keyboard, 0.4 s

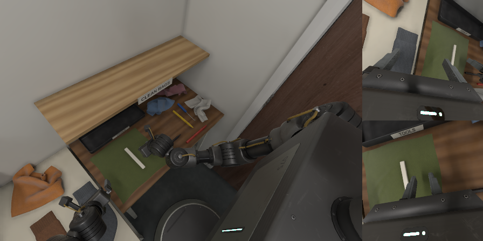R -80 803 381, -40 84 37, 68 0 73, 31. L -239 749 138, -28 79 55, 66 -26 71, 110. Camera 868, 11 82 56, 99 -13 0

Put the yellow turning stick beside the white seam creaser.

R> d49 r1 w54 k2 l2
